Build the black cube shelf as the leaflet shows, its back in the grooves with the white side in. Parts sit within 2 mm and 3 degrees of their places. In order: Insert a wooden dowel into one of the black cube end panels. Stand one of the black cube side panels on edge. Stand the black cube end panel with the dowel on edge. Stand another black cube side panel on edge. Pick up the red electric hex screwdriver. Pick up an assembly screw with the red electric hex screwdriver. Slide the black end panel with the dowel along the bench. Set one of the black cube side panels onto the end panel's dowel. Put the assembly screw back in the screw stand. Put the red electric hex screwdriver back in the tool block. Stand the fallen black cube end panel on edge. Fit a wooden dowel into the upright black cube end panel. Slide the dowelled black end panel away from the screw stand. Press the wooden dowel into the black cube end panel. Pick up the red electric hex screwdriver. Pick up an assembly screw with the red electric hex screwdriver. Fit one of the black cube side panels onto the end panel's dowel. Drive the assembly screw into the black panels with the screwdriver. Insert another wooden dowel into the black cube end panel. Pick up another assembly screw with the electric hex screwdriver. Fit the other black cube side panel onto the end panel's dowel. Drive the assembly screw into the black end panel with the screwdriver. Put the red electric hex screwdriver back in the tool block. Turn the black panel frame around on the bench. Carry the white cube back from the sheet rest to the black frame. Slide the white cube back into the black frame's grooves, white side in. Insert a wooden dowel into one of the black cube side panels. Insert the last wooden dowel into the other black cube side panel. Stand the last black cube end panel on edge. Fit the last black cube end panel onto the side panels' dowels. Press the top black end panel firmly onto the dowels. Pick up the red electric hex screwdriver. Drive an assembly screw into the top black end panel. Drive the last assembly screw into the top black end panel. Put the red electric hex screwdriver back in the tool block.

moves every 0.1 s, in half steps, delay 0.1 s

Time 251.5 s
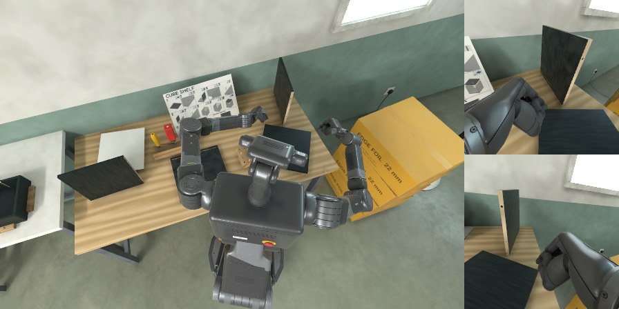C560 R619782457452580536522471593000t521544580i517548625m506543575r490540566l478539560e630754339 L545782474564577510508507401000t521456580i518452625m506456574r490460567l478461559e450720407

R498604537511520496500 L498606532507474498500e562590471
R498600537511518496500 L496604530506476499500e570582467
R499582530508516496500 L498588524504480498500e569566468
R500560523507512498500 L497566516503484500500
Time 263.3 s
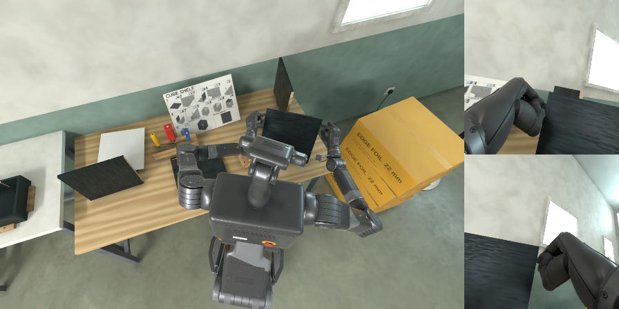C560 R614761444474532591527412539000t521544580i517550625m506543575r490540566l478539560e634757316 L539760462567529568539564434000t521456580i517451625m506456574r490460567l478461559e443749393

R471490456511496499500 L506484445511504496500
R471490456513496497500 L506484448511504496500i500505498
R471492459511496499500 L506486451511504496500i500504498
R475492464510496498500 L508488455511506496500i500504498
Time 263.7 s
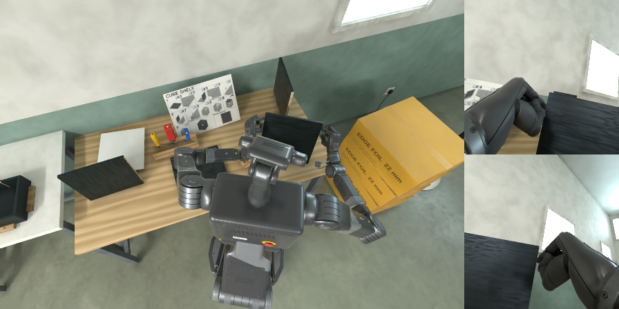C560 R613759437474527593526409533000t521544580i517551625m506543575r490540566l478539560e635756310 L537758455567524570540568438000t521456580i517451625m506456574r490460567l478461559e440751390

R476494473507496498500 L509490463508506496500i500504498
Ri500499499 L512492476i500504498
R480498496502496501500 Li500503498
R482498501
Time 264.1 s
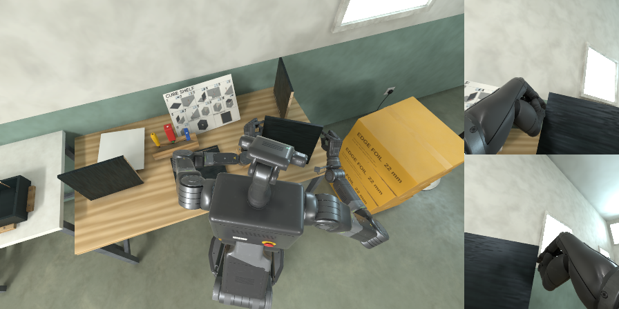C560 R611757431475521594524407527000t521544580i517551625m506543575r490540566l478539560e635755306 L536757449568518571541571443000t521456580i517451625m506456574r490460567l478461559e438752388

Li499503498
Li499503498
hold
Li500503498
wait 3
R480498489 L512492482i500503498
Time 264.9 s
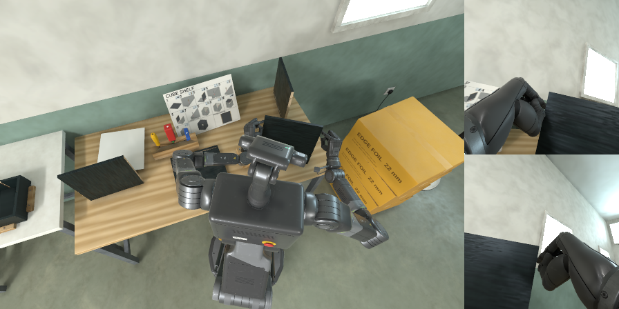C560 R611757431475521594525407527000t521544580i517551625m506543575r490540566l478539560e635755306 L536757449568518571541571443000t521456580i517449625m506456574r490460567l478461559e438752388

R479496478i501500499 L508492471e500498500
R475496464 L504492457e495500496
R474496459 L502492450i500504498e492504494
R474496459 L502492450i500504498e493508492
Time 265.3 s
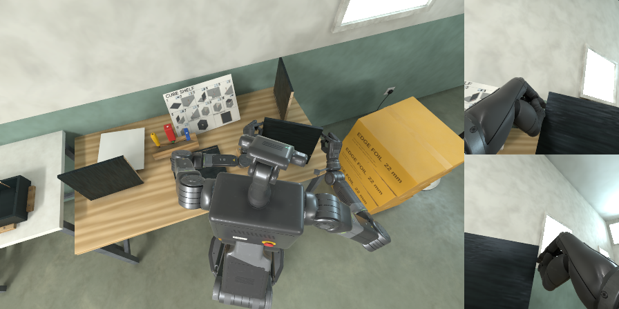C560 R610757426475521594525407527000t521544580i517551625m506543575r490540566l478539560e636754303 L535757444568518571541571443000t521456580i517449625m506456574r490460567l478461559e437752388

R476496466 L504492457
R480498474 L506492467
R481498482 L507494475
R483498489 L511494483
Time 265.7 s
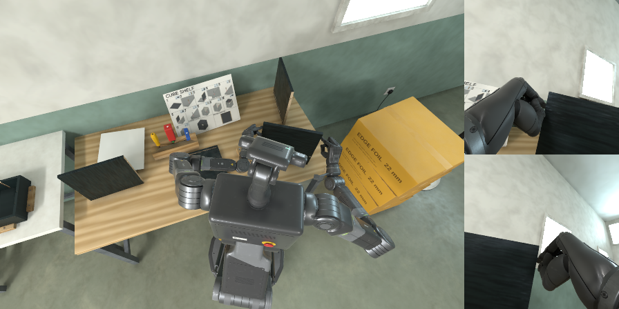C560 R609757420475521594525407527000t521544580i517551625m506543575r490540566l478539560e637752297 L533756438568518571541571443000t521456580i517449625m506456574r490460567l478461559e435753386

Li500505498
hold
hold
Li500505498
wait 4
L512498494
R484500500i500501500 L512500494
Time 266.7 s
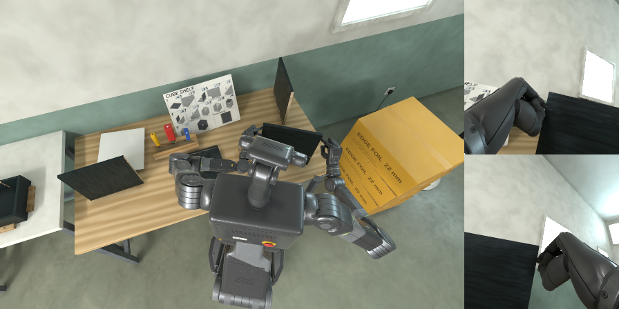C560 R609756419474521594525407527000t521544580i517550625m506543575r490540566l478539560e637751296 L533756437568518571541571443000t521456580i517449625m506456574r490460567l478461559e434754385

Li500505498
Li500505498
L512496492
hold
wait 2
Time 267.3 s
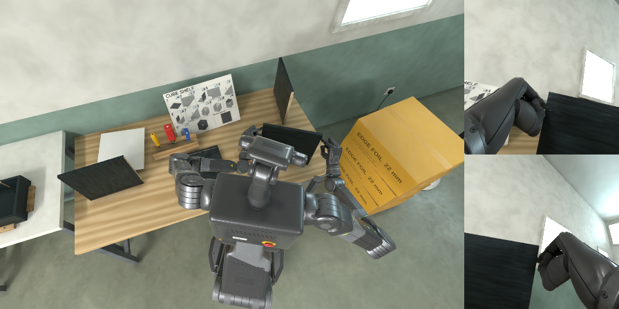C560 R608757419474521594525407527000t521544580i517551625m506543575r490540566l478539560e637752296 L533757437568518571541571443000t521456580i517450625m506456574r490460567l478461559e434754385

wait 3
Li500504498
hold
R489500501i500500499 L509494495
R496500499 L503494497
R504500498 L494496501i500504498
R511498496 L487496503500502500500
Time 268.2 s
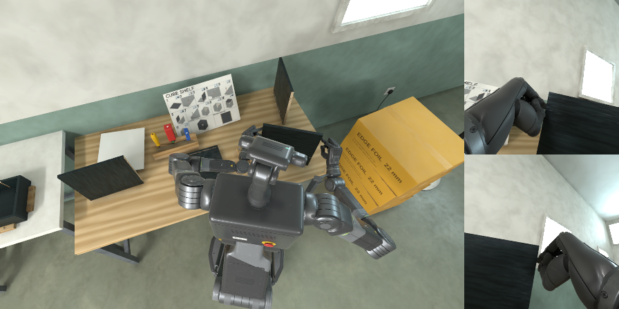C560 R609757419474521594525407527000t521544580i517550625m506543575r490540566l478539560e637751296 L533757436568518571541571442000t521456580i517451625m506456574r490460567l478461559e434754385

R517500495i500502500 L481498505
R523498493i500502500 L474498507i499500499
R519498495i500501500 L475500506i499497501
Ri500501500
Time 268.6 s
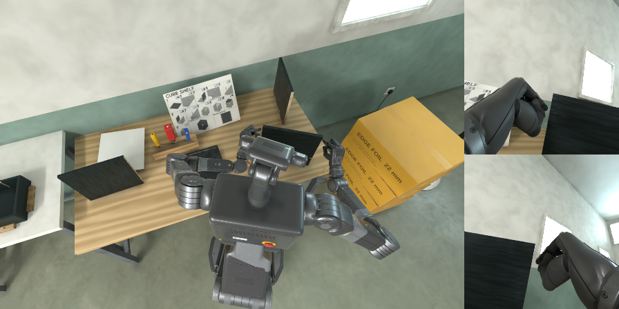C560 R612757418473521594525407528000t521544580i517547624m506543575r490540566l478539560e639748296 L530756437569518570540571442000t521457580i518455623m506456574r490460567l478461559e431753384

R501498498i500501500 L493498502i499496501
Ri500501500 Li500498501
Ri500501500
Ri500501500
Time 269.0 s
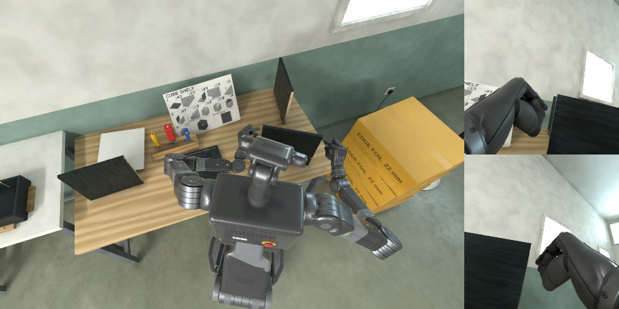C560 R614757417473521594525407528000t521544580i518545624m506543575r490540566l478539560e640747295 L528756438569518570540571442000t521457580i518454624m506456574r490460567l478461559e429752384

Ri500501500
R497500503 L497500500
Ri499503501 L497500503
R497500503
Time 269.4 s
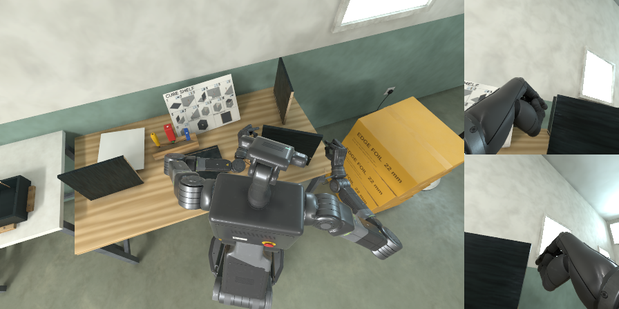C560 R614757417473521594525407528000t521544580i518545623m506543575r490540566l478539560e640747296 L528756438569518570540571442000t521456580i518452624m506456574r490460567l478461559e429752384

Ri499502501
hold
Ri500502501
hold
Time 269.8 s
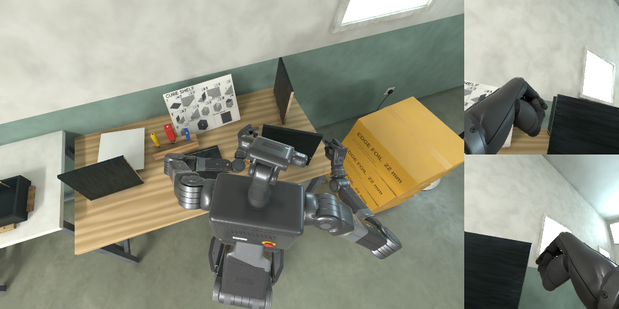C560 R614757418473521594525407528000t521544580i517547624m506543575r490540566l478539560e640748296 L528757438569518570540571442000t521456580i518452624m506456574r490460567l478461559e429752384

hold
hold
hold
hold
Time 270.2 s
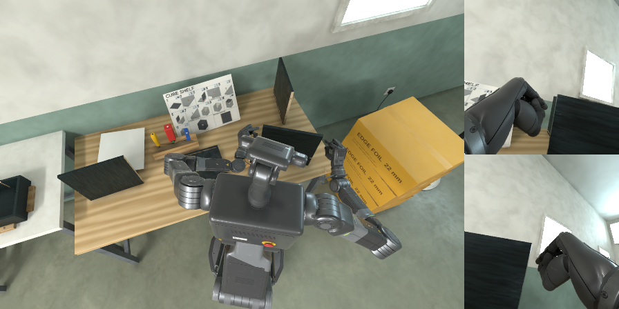C560 R614757418473521594525407528000t521544580i518547624m506543575r490540566l478539560e640748296 L528757438569518570540571442000t521456580i518452624m506456574r490460567l478461559e429752384

hold
hold
hold
hold
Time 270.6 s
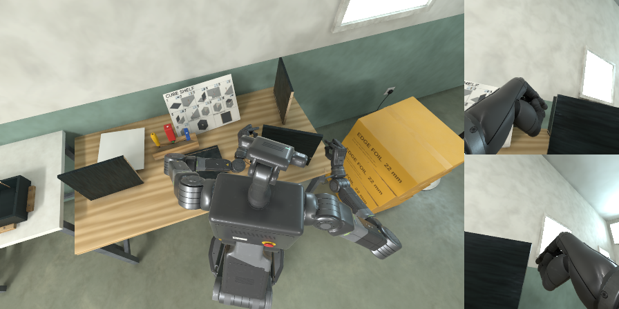C560 R614757418473521594525407528000t521544580i518547624m506543575r490540566l478539560e640748296 L528757438569518570540571442000t521456580i518452624m506456574r490460567l478461559e429752384

hold
R500496484 L489498478e491496498
R502492466 L481494454
R504488441 L470490422
R502486430 L463488406
R502488437 L465488413e467506468
